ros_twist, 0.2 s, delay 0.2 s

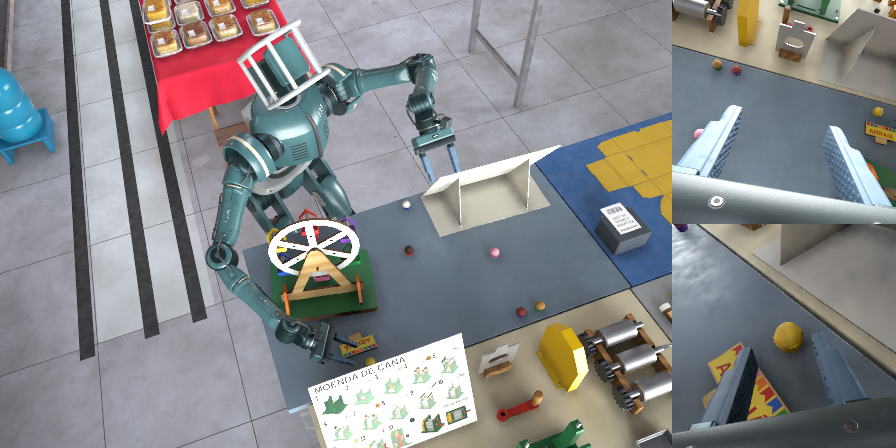R 633 -419 59, 77 44 -46, 50 -86 1, 46. L 608 51 424, 65 -34 -68, -46 -89 0, 68. Base. Camera 1173 -895 1631, -45 41 -79, 75 66 -9

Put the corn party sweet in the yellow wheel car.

right_twist: {linear: {x: 0.061, y: 0.033, z: -0.044}, angular: {x: -0.05, y: 0.01, z: 0.05}}
right_gripper: {position: 0.043}
left_twist: {linear: {x: 0.000, y: 0.000, z: 0.000}, angular: {x: 0.00, y: 0.00, z: 0.00}}
left_gripper: {position: 0.068}
cmd_vel: {linear: {x: 0.000, y: 0.000}, angular: {z: 0.00}}
